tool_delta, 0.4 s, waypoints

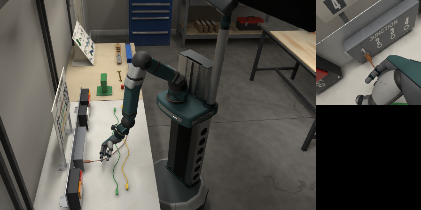R -239 1163 1075, -12 50 -86, -73 55 42, 19, tips 15 23 124, 15 70 126, 7 43 74. Base. Camera 1256, 2 59 81, 100 -4 0

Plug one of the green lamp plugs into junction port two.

R479464549509474456501t500500500i500501500m500500500 B500500500
